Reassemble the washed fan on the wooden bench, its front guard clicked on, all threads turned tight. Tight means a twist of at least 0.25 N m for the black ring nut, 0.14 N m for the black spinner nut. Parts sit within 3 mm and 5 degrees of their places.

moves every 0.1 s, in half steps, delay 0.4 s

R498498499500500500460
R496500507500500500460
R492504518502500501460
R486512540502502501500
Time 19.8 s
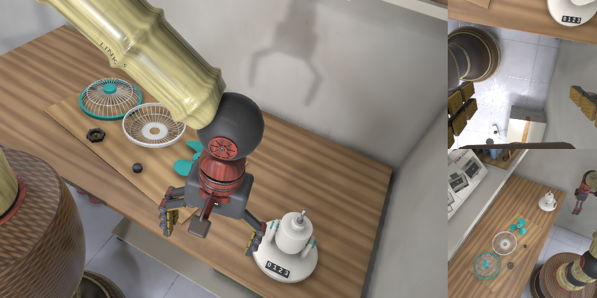C546 R510638329501600500596499473132e423513349

R481524565500506500500
R476532587500510500460
R475536601500512500460
R473538604500514500460
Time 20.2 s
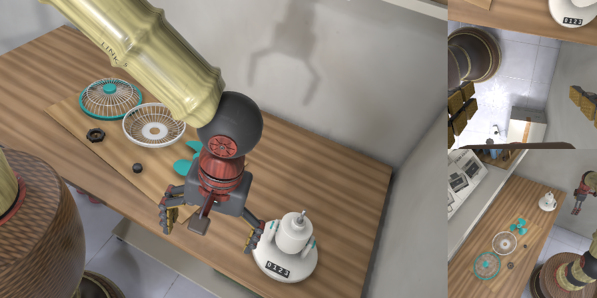C546 R509639333500600500596500472127e423513350

R473540604500514500460
R472540602503514499460
R472540602503512499460
R471540603503512499460
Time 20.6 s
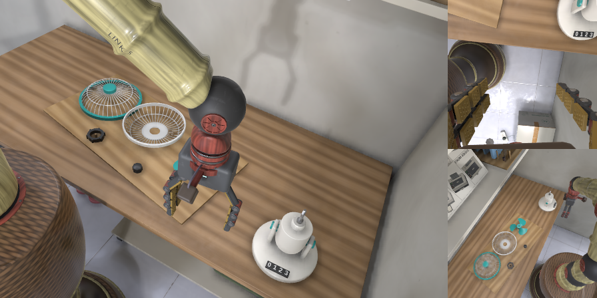C546 R505647352500600499594500465092e422514355

R473538604502512501460
R473540604502514501500
R474540603503514499500
R473540604503514499500
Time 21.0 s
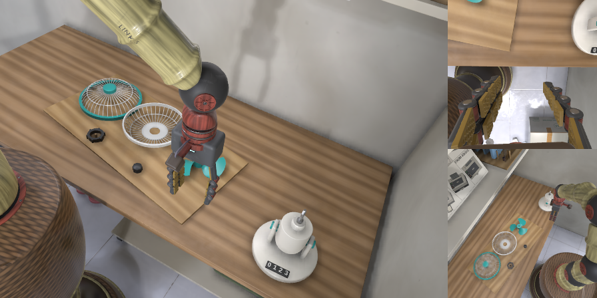C546 R500655373500600499590499456055e424515362

R473540604503512499500
R473538604503512499500
R474538603503512499500
R473538604502514501500
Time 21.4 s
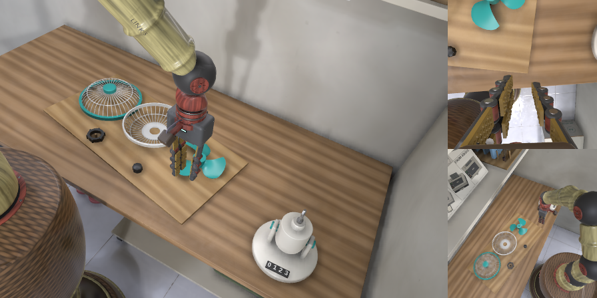C546 R495664394500600499585499448025e427519371

R475540605502514501500
R475540605503514499500
R476540604503512499500
R475538601503512499500
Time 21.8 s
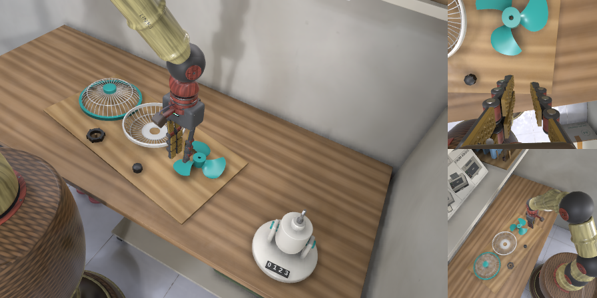C546 R490673415500600499581499441024e432523382

R477536597503514499500
R479534585503514499500
R483532566503514499500
R489526544503512499500
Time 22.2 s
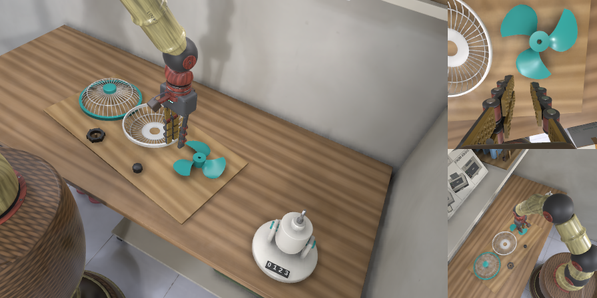C546 R485681436500600499575499434025e435530395

R493520524503510499500
R496510511502506501500
hold
hold
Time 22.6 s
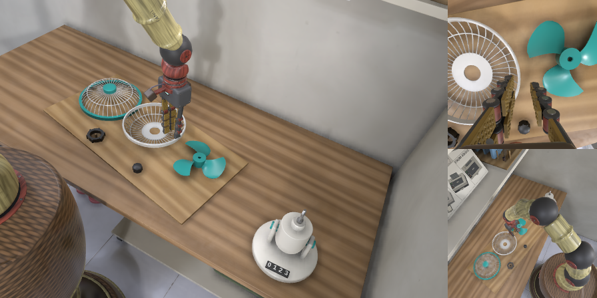C546 R482688451500600499568499427025e436536405

hold
R498496499
hold
R498494499
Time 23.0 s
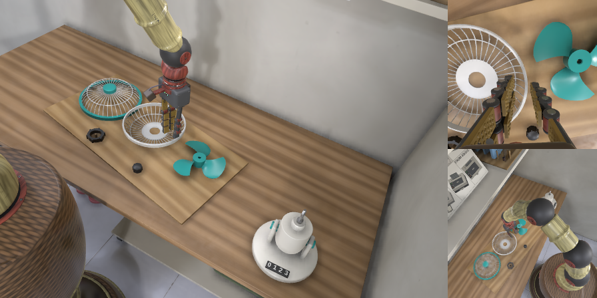C546 R481690452500600500566500425025e437538406

R497492498
hold
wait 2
R499508493
R498520487501502498500
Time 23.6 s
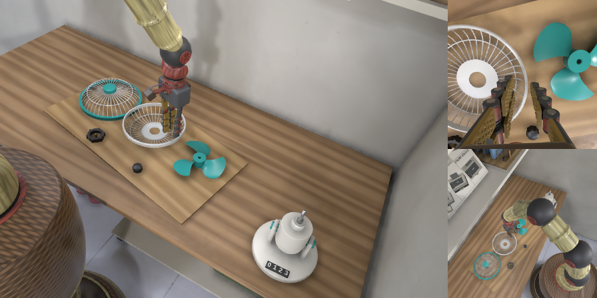C546 R481689452500600500566500425024e437537406

R498528487
R498526492
R498522496
R498520499500500500475
R498514499
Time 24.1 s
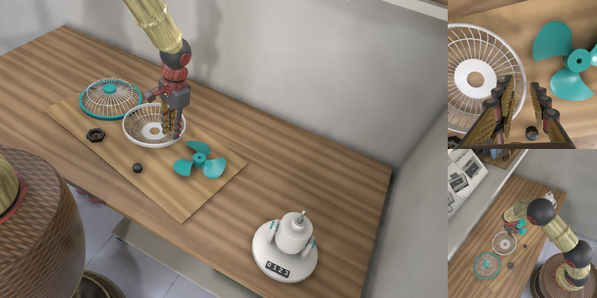C546 R481692451500600500566500425025e438539407

R498510499
hold
hold
hold
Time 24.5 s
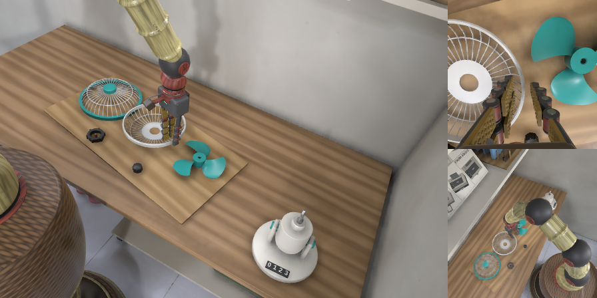C546 R481698450500600500566500424025e440542409

hold
hold
hold
hold
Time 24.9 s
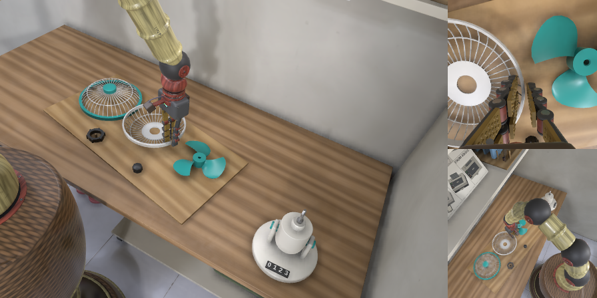C546 R481699450500600500566500424007e440542409

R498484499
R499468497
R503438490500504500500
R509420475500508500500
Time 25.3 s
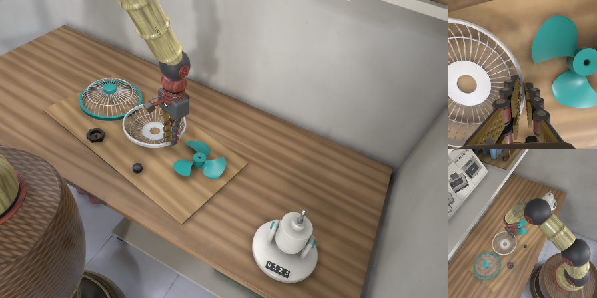C546 R481699450500600500566500424006e440542409

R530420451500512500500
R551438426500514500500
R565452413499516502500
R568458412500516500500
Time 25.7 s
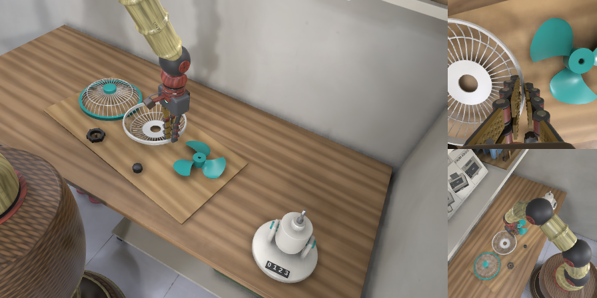C546 R482691449500600500564500424009e437536404

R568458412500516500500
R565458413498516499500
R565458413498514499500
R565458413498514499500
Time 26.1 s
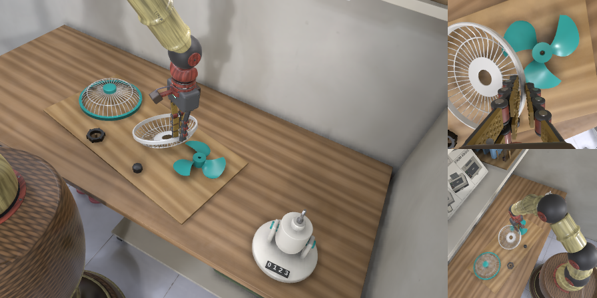C546 R492679435500600500557500418009e438530392

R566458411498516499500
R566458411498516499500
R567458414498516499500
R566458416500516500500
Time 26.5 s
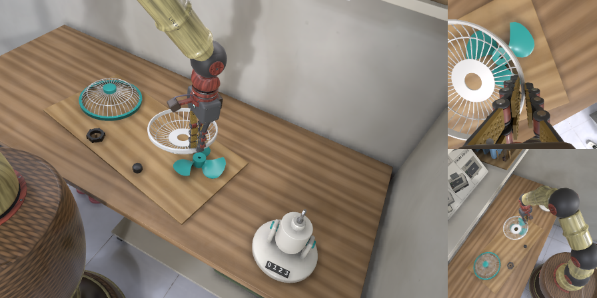C546 R506672418500600501548501412006e441527382

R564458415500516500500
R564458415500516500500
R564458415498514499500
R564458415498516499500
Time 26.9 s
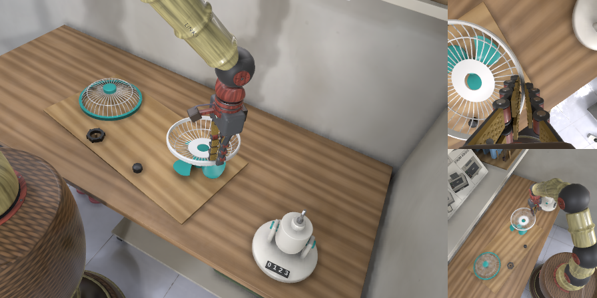C546 R520664401500600500538500408006e444526374

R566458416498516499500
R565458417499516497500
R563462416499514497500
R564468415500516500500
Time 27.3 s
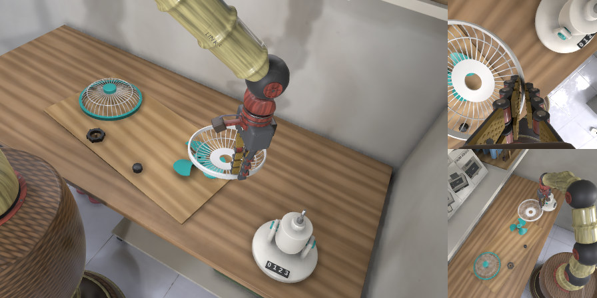C546 R533656383500600500528500404006e449527367

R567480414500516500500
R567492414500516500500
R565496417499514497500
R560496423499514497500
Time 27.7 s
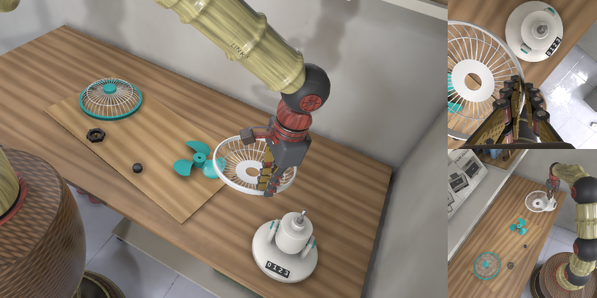C546 R546649367500600500518500402006e455530360

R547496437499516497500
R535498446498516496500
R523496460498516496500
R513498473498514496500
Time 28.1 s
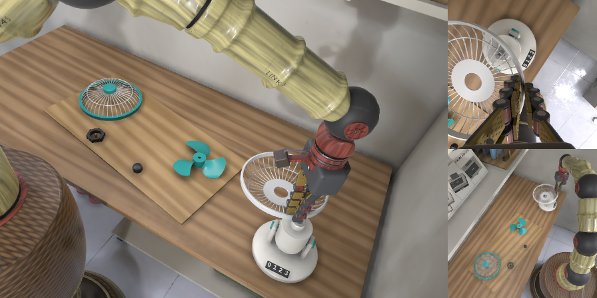C546 R560648350500600500507500400006e465537353

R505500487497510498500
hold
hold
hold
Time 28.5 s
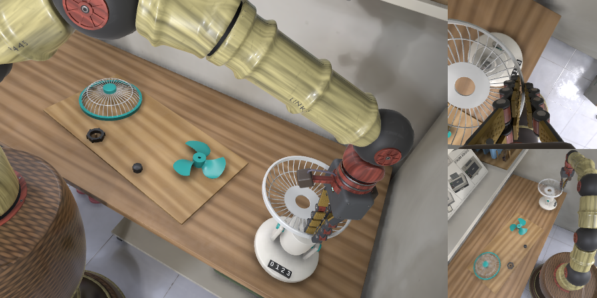C546 R566647341499600501498501400006e469541349

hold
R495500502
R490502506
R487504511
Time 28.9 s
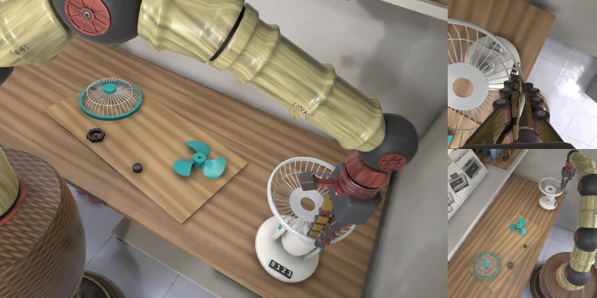C546 R567648340500600501496501400006e469542349

R483504513
R482506515
R482506515
R485506514
R485506514
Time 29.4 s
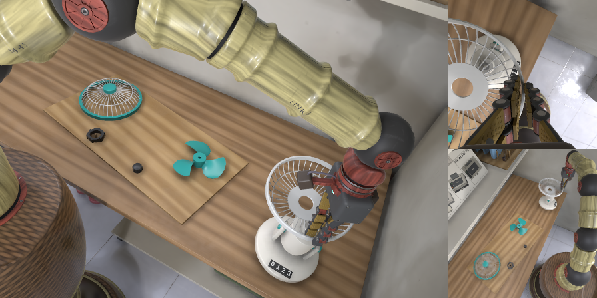C546 R566648342500600501496501400006e468540350

R485506510
R486504508
R490502506
R493502505
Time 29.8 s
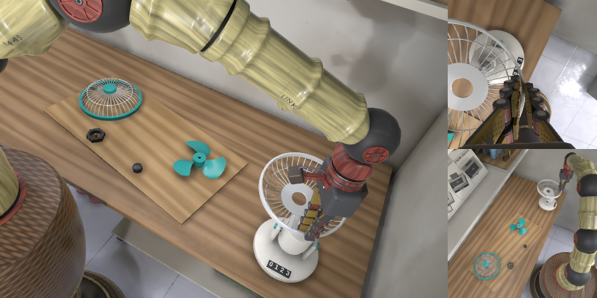C546 R562650345500600501496501400006e466539351

R495498504
R496492502
R497480501
R498466499
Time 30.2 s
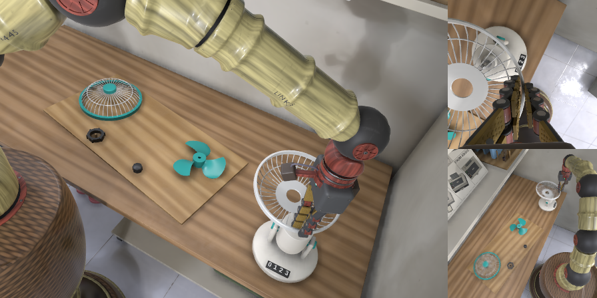C546 R560651347499600501496501400006e465538352

R498458499
R495458502
R495470502
hold
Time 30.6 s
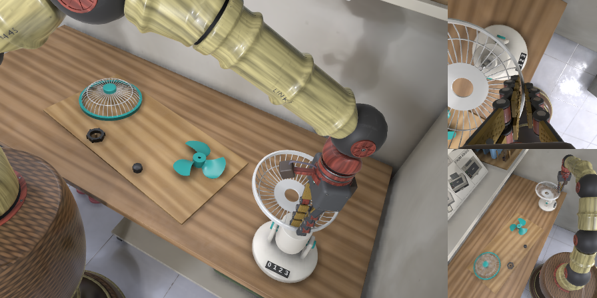C546 R560650348500600500495500400006e464536353

hold
R498498499
hold
R501496494
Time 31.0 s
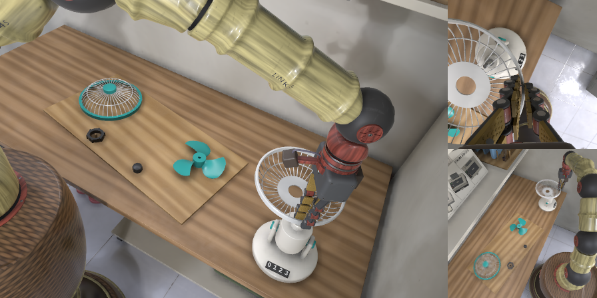C546 R560643348500600499495499400006e462534353

R509496484
R519496474
R526498466
R525502468
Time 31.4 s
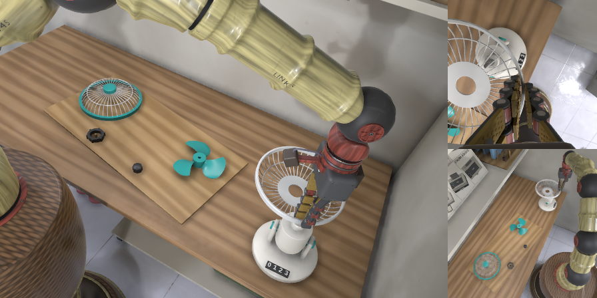C546 R560643348500600499495499400006e462535353

R518508473
R510512483501500498500
R503516490
R500512496
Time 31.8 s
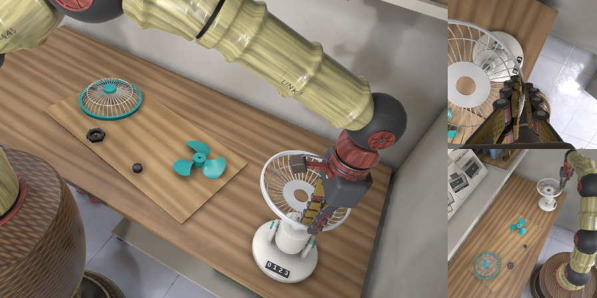C546 R564644343500600499495499400006e466538350

hold
hold
hold
hold
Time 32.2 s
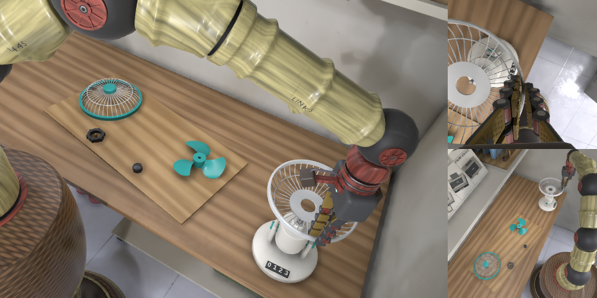C546 R567647340500600500495500400006e468541349

hold
R496504500
R494514499
R494534499
R497548498
R497556498
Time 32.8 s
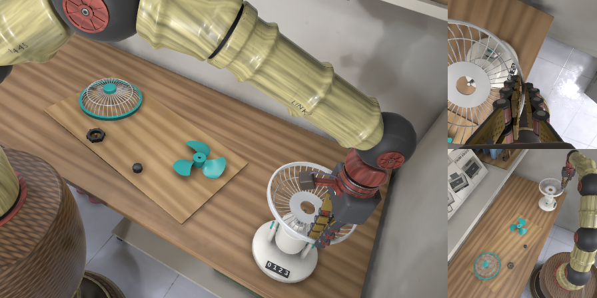C546 R567648340501600500495500400006e468541349

R497550498
R497540498
R496530500
R497522498
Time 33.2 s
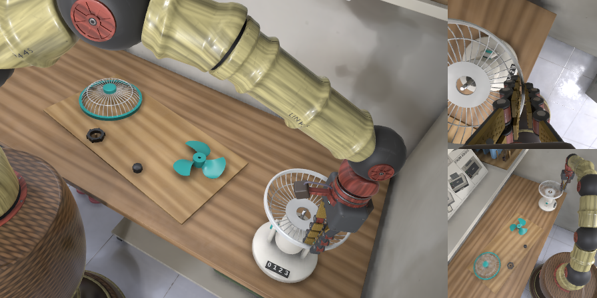C546 R567657340500600500495500400006e471544349

R497520498
R498516499
R498510499
hold
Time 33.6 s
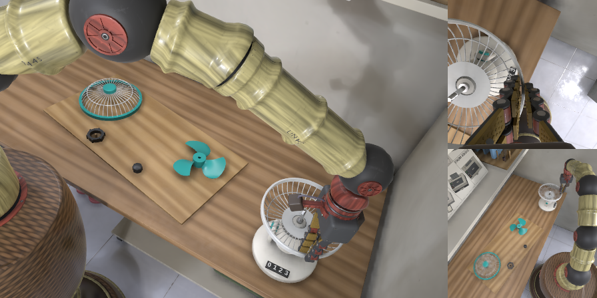C546 R566665340500600500495500400006e473547349

hold
hold
R497500498499500502518
hold
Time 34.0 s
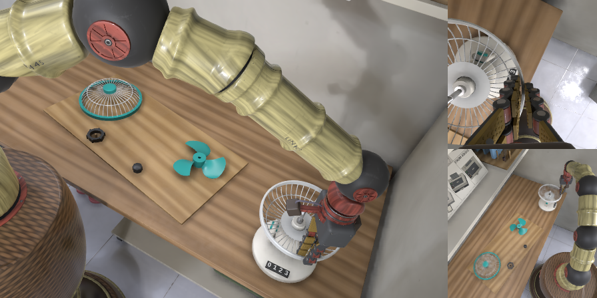C546 R567667340501600501495501400006e474548348

R497498498
hold
hold
R496496500
hold
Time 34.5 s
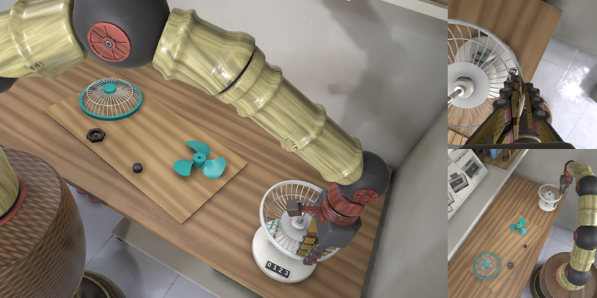C546 R567667340500600501495501400009e474549348

hold
hold
R497484498500500500540
R497466498500498500540
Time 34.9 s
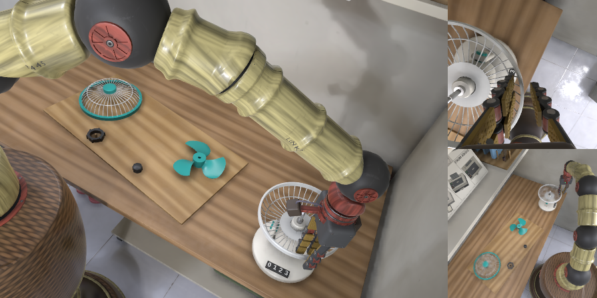C546 R567667340500600500495500400024e474548348

R495436502500488500540
R483420509500478500540
R457434531500470500540
R426466554500466500537
R408494570500462500500
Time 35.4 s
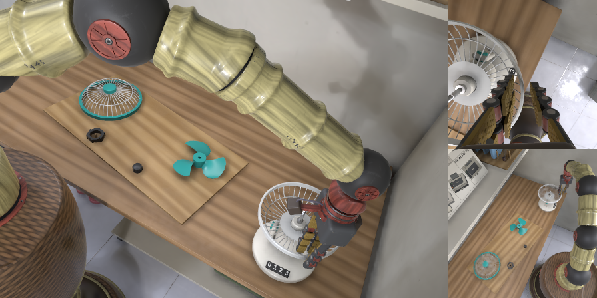C546 R567664340500600500496500400025e472546349

R407502571500462500500
R408510570502464501500
R409516568502464501500
R409518568502464501500
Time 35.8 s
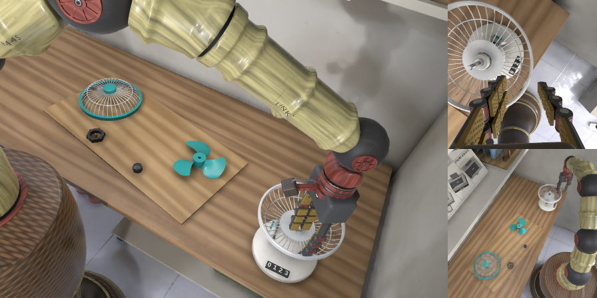C546 R557654347501600500517500402057e461535354

R408520570501464503500
R408520570501464503500
R406522569502464501500
R407520567502464501500
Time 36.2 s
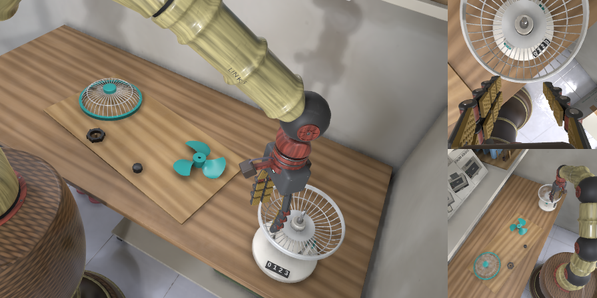C546 R539657362501600500542499409067e450528360

R407522567502464501500
R410524569502464501500
R409526568502464501500
R410524569502464501500
